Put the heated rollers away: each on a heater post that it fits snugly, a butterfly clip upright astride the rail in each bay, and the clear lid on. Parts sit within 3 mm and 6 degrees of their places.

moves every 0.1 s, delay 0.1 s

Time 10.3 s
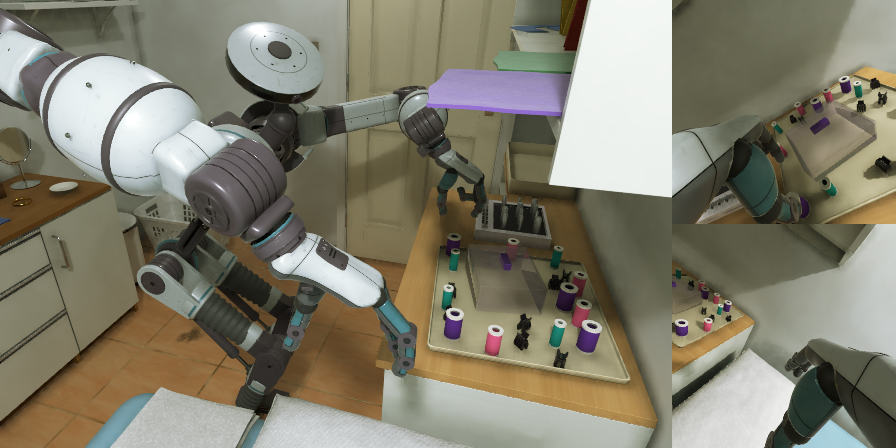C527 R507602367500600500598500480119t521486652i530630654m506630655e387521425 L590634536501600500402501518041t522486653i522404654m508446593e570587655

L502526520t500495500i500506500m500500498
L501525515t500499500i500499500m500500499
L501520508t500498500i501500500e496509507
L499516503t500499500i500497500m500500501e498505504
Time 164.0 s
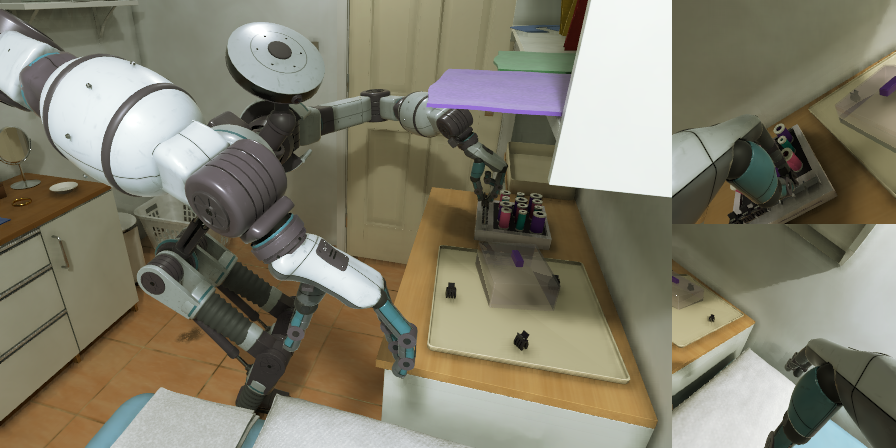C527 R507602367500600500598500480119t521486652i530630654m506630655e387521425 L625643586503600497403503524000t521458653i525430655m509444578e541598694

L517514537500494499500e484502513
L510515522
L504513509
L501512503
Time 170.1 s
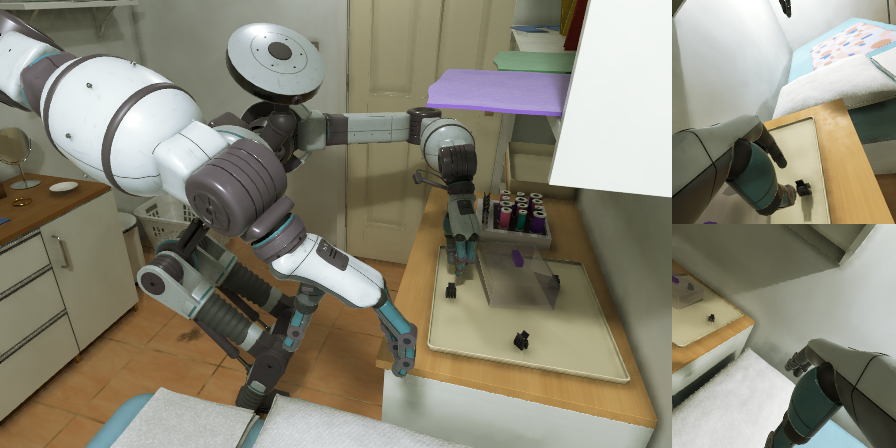C527 R507602367500600500598500480119t521486652i530630654m506630655e387521426 L579649492500600499485501599016t521468653i523416655m508446593e578601632

L499510500
L498522499501500500500e500508499
L499533499e500513499
L500534499t500498500i500504500e499516501
L500529500t500495500i500507500e499516501
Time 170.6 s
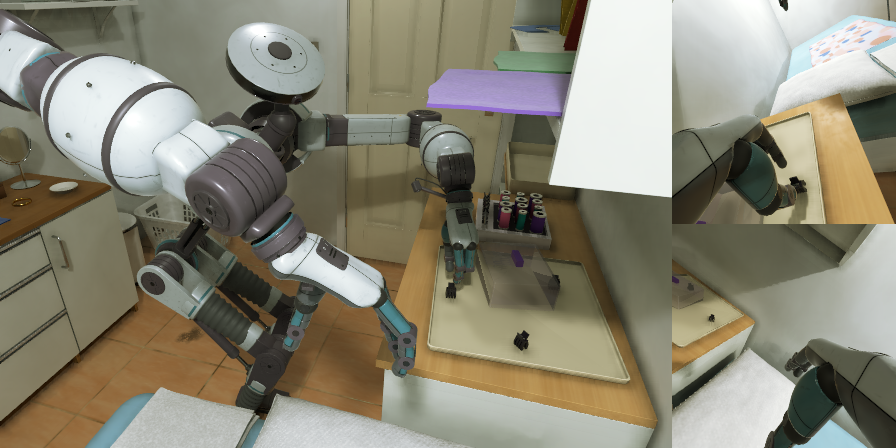C527 R507602367500600500598500480119t521486652i530630654m506630655e387521426 L578656492500600500485500599016t521468653i523416655m508446593e578603631

L500519501i501507500e499510501
L500509501t500496500i501507500
Lt500496500i501507500
Lt500496500i501507500
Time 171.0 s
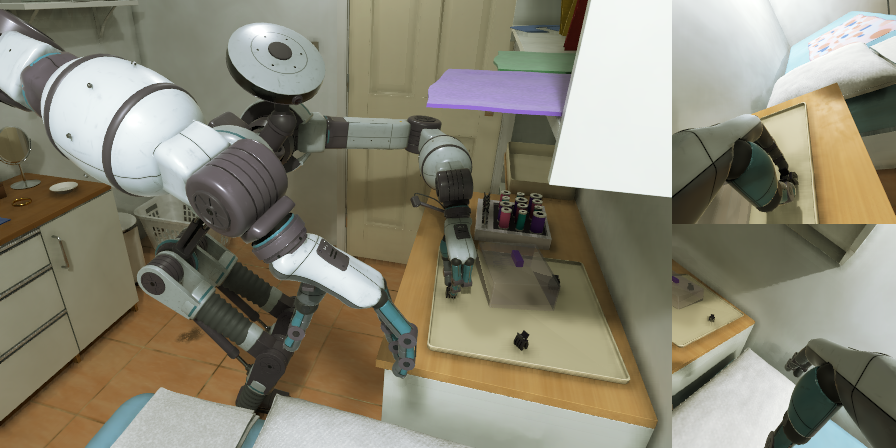C527 R507602367500600500598500480119t521486652i530630654m506630655e387521426 L578665492500600500485500599007t521463653i524425656m508446593e578608632

Lt500496500i501507500
Lt500499500i500504499
Lt501494498i501507497m500500498
Lt501489497i502511496m500501496
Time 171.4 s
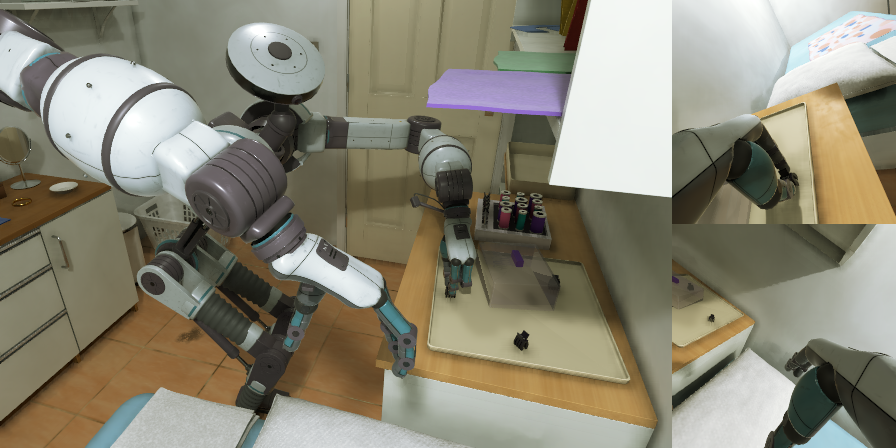C527 R507602367500600500598500480119t521486652i530630654m506630655e387521426 L578665492500600500485500599003t521461654i524430656m508446593e578608632

Lt501487496i502511496
Li502511496m501500496
Lm501500496
Lm500500496
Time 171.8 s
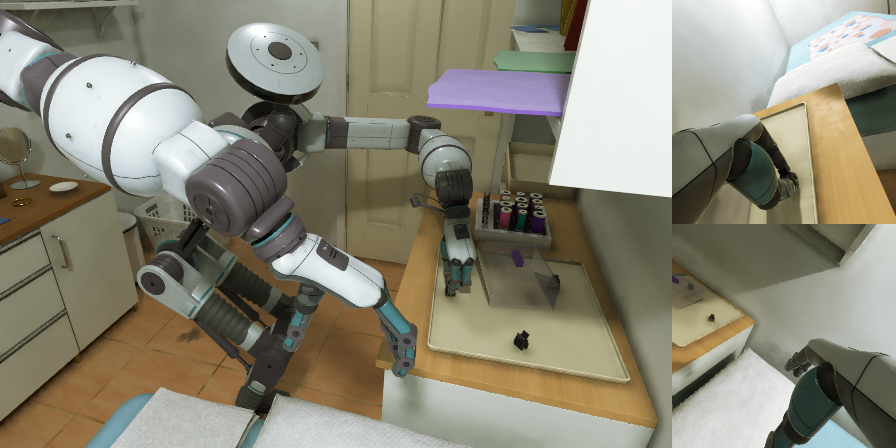C527 R507602367500600500598500480119t521486652i530630654m506630655e387521426 L578665492500600500485500599000t521459653i525431655m508447589e578608632

L500494500m500500496
L500483500
L504471507499496500500m500500496
L509462518499489500500e496478519
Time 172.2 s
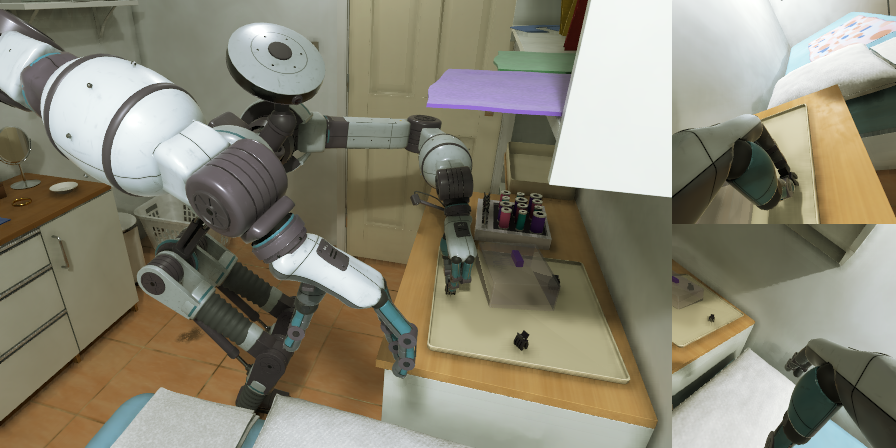C527 R507602367500600500598500480119t521486652i530630654m506630655e387521426 L578660492500600500485500599000t521459653i525431655m509446583e578606633

L515462531499483500500m500499497e492477532
L520469541499481500500e488481540
L523481547499481500500e485490544
L525488550499481500500t502489497m500499498e482493546
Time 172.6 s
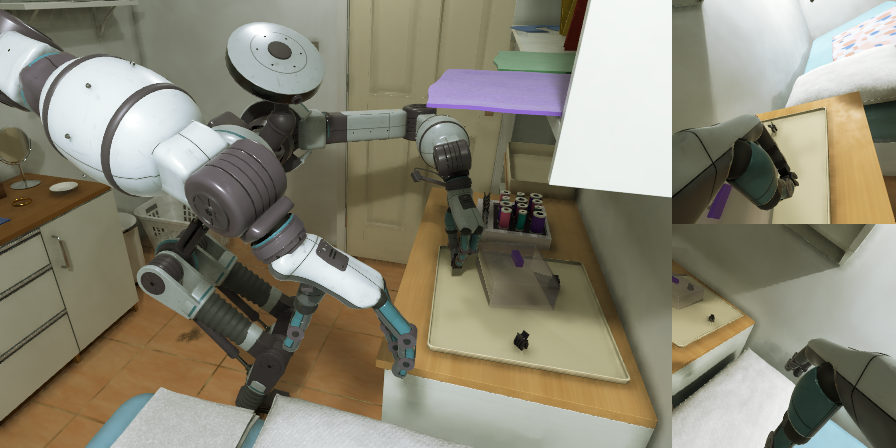C527 R507602367500600500598500480119t521486652i530630654m506630655e387521425 L585647505500600498463502593000t521459653i525431655m509445580e573598647

L526492551499481500500e480496545
L526495551499481499500e479498542
L525498551499482499500e478500539
L525500551499482499500e477500538
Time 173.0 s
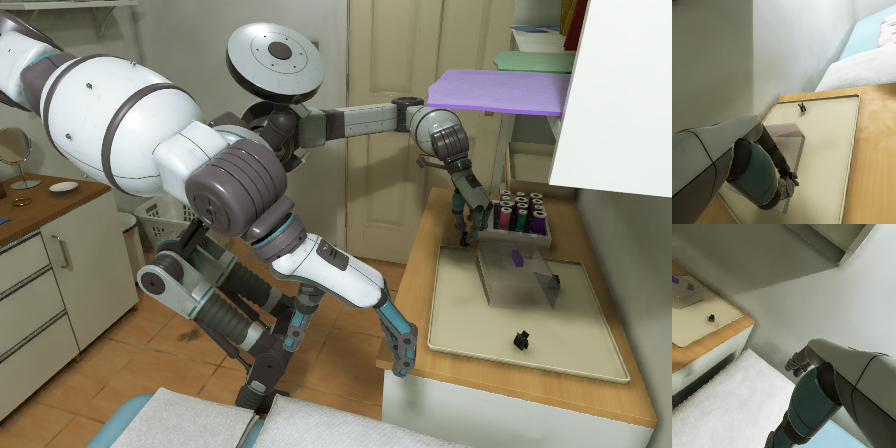C527 R507602367500600500598500480119t521486652i530630654m506630655e387521425 L594644523501600496442504582000t522459653i525431655m509445578e567597661

L526500552500481499500e477500535
L525501552500481499500e477501532
L525500551499481499500e476500532
L525500551499481499500e477500528
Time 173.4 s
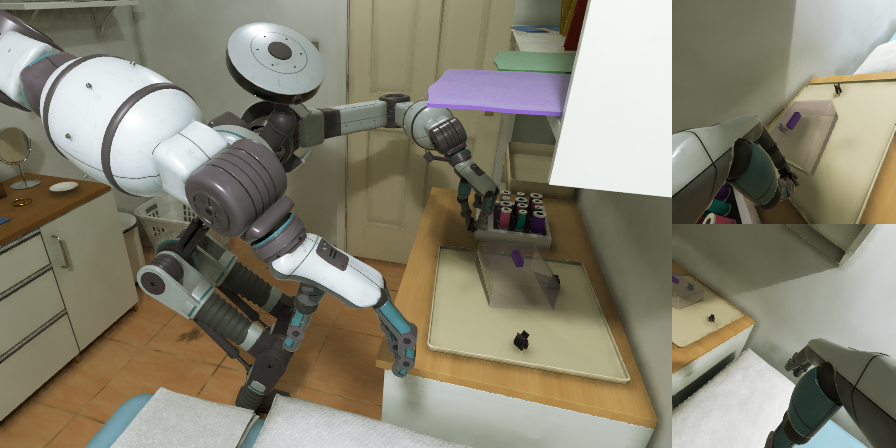C527 R507602367500600500598500480119t521486652i530630654m506630655e387521425 L604644544503600495423506564000t522459653i525431655m509445578e557598676

L526500551500481499500e478501526
L526500551500481498500e479501522
L526502551500481498500e479501522
L526502551500481498500e480501520
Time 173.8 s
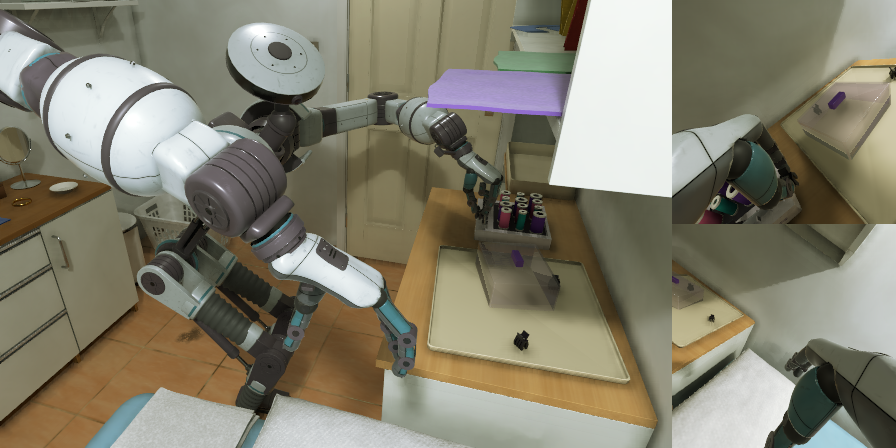C527 R507602367500600500598500480119t521486652i530630654m506630655e387521425 L615644565506600495409507542001t522459653i525431655m509445578e548598687

L524504548500483499500e483502516
L521505542500485499500e485502514
L516508532501489499500
L510509520501494499500
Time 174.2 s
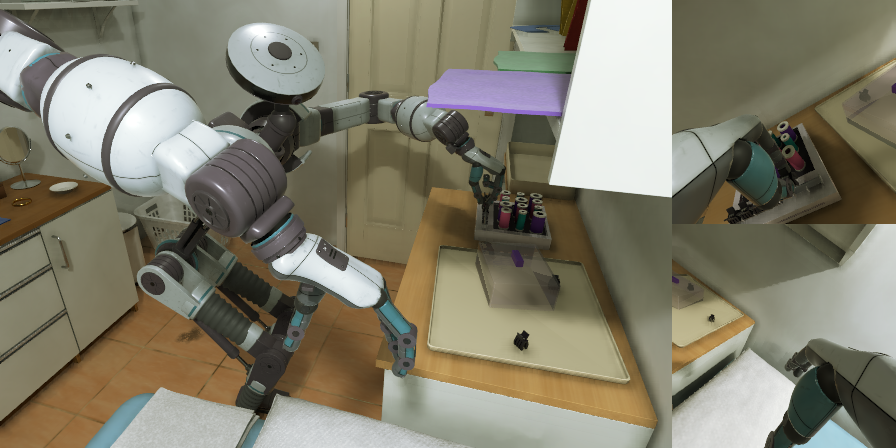C527 R507602367500600500598500480119t521486652i530630654m506630655e387521425 L624646584508600495402509519001t522459653i525431655m509445578e541599694

L504510509
L501509503
L500505500
L500502499
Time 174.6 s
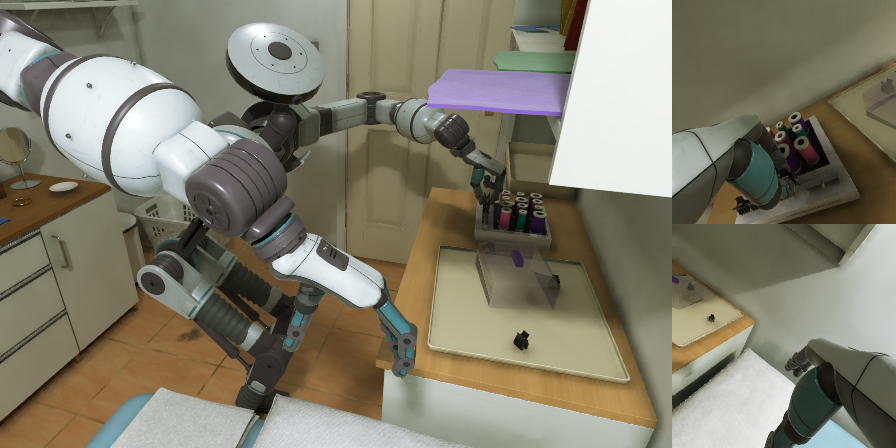C527 R507602367500600500598500480119t521486652i530630654m506630655e387521425 L627649590509600496401510514001t522459653i525431655m509444578e539600696

hold
hold
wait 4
L500503500500500499500
L501506500500500498500
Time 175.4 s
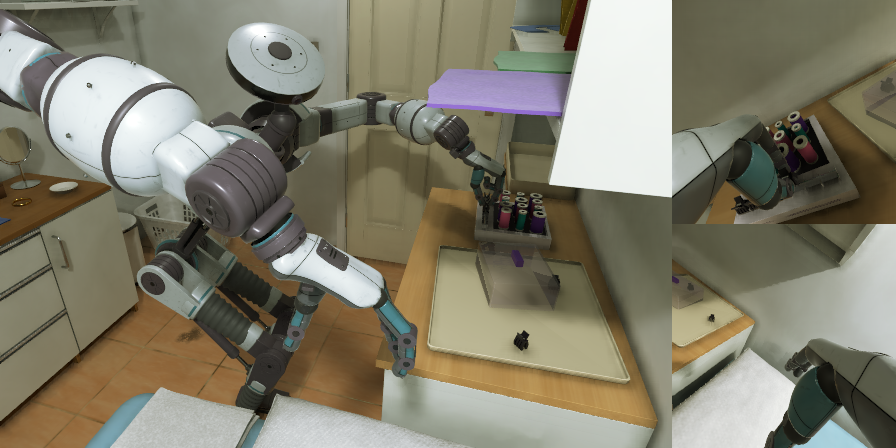C527 R507602367500600500598500480119t521486652i530630654m506630655e387521426 L627650589510599497401510514001t522459653i525431655m509445578e539601696

L500509500
L500510500500500499500
L500510500
L500510500
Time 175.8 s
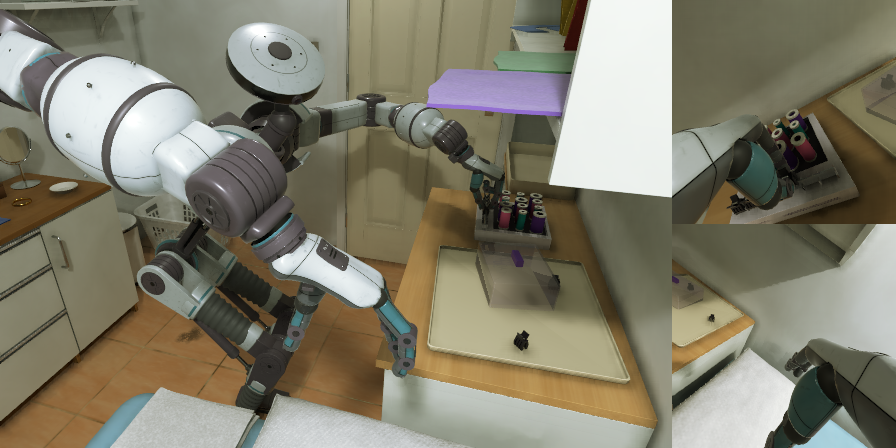C527 R507602367500600500598500480119t521486652i530630654m506630655e387521426 L627654589511599497402512514001t522459653i525432655m509444578e538602696

L500510500
L500509500t502491498i501507498
L501506500t500497499i500503499
L501503500t500501500i500500499
